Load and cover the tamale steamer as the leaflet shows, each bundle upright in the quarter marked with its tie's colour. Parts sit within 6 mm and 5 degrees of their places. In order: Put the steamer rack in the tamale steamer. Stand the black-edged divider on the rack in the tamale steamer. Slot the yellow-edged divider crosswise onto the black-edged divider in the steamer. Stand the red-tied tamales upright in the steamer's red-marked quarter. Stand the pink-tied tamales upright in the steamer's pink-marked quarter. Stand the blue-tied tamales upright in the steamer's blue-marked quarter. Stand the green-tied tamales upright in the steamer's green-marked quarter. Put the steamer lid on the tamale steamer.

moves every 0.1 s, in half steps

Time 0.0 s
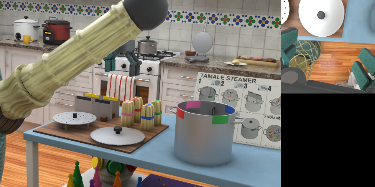C513 R485565626500600500577500437112e503501507

R500500500500500500460
R495502504500498500460
R490506508500494500460
R480512518500488500460
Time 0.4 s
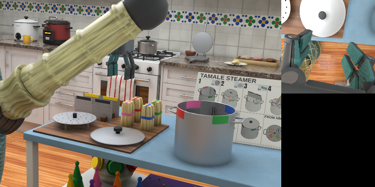C513 R484566628500600500579500439065e503501508

R471520528500482500467
R458530539500476500500e503496551
R448536547500470500500e504498561
R446538550500466500500e502496567
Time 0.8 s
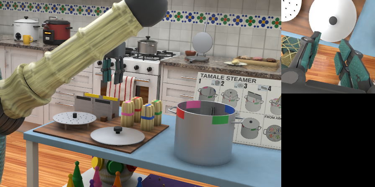C513 R474573637500600499590500456040e504499519

R446538550500464500500e501498569
R443538550502466501500e501500572
R443538550502466501500e498502572
R444540551502464501500e496504575
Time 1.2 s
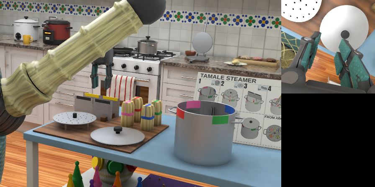C513 R464581646500600499598500478040e504499535

R444540551502466501500e496508575
R444542551502466501500e495510577
R444544551502466501500e492512578
R444546551501466498500e491516579
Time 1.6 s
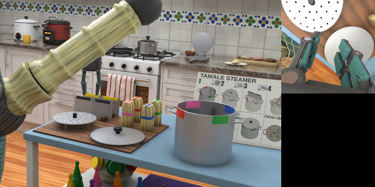C513 R451591659500600499600500507040e502501552

R444546551503464500500e490520581
R446548550502466501500e488522580
R448550547502468501500e488524577
R454550541502472501500e488526570
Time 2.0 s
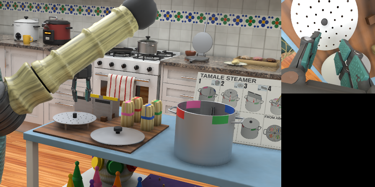C513 R439602669500600500595500532040e500505570

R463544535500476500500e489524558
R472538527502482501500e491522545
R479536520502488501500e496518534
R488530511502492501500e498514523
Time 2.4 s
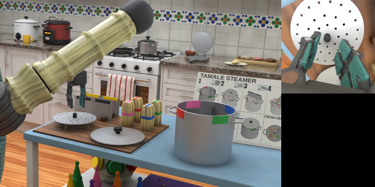C513 R434611675500600500590500543040e498510581

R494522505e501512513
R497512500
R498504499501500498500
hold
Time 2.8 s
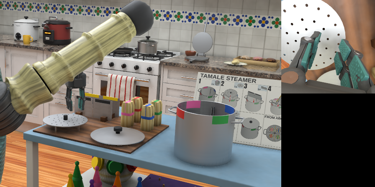C513 R433613675500600500590500544040e497511583

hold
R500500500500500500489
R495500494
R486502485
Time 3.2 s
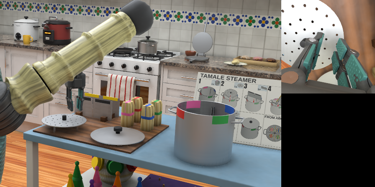C513 R432613674500600500590500544029e497511583

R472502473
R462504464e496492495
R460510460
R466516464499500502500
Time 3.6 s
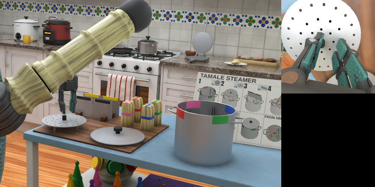C513 R425615667500600501590499544029e496509582

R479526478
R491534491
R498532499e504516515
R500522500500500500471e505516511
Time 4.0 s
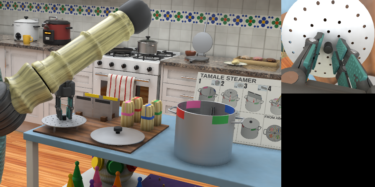C513 R423622665500600500590500544029e496510584

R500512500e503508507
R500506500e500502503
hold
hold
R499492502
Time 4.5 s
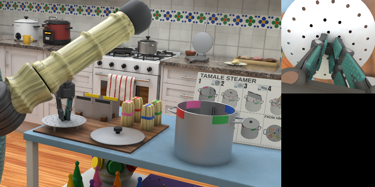C513 R423623665500600500590500544014e496511585

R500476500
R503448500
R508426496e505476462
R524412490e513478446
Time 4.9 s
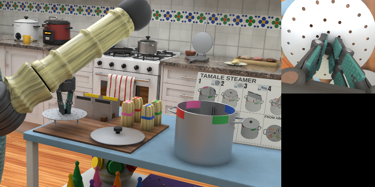C513 R424613664500600500590500544014e496507580

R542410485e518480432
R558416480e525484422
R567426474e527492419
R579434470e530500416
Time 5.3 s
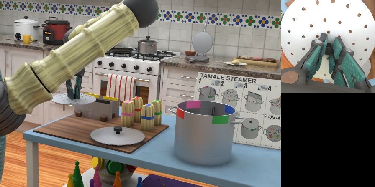C513 R435595660500600501590500544014e501504563

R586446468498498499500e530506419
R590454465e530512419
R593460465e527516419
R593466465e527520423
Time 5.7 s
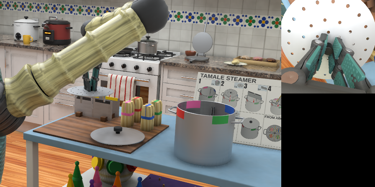C513 R455584652500600500589500545014e508506545

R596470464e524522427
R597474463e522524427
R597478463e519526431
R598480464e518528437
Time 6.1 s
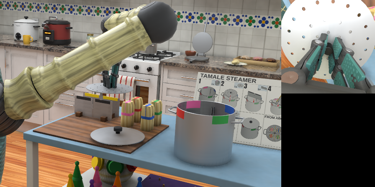C513 R475579644500600500589500545014e513512529

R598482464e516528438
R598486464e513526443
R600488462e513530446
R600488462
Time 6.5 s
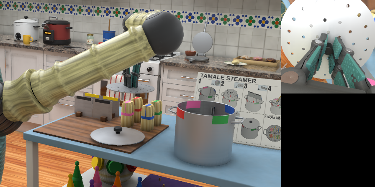C513 R497576636499600500589500545014e516519516

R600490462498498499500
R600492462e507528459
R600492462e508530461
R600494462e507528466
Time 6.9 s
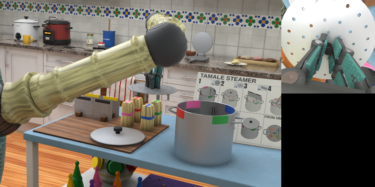C513 R519574627499600500589501546014e518525507

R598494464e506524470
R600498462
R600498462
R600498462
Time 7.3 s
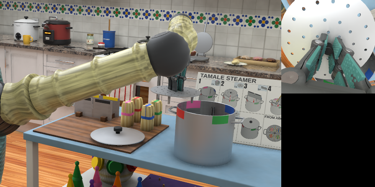C513 R538573620499600500589501546014e519530501

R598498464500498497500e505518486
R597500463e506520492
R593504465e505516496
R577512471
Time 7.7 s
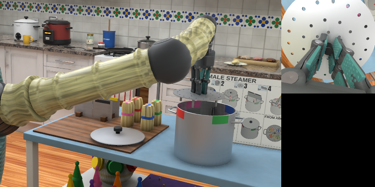C513 R561574611499600500588501547014e520534499

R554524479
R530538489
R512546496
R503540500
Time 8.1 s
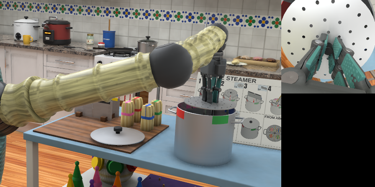C513 R569580608500600500589500546014e520536498

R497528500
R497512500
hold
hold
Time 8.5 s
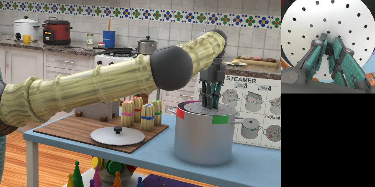C513 R569586608501600500589500547014e521538497

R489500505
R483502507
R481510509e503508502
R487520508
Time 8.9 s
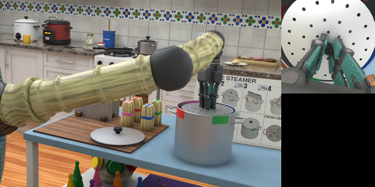C513 R567587609500600500589500546014e521538497

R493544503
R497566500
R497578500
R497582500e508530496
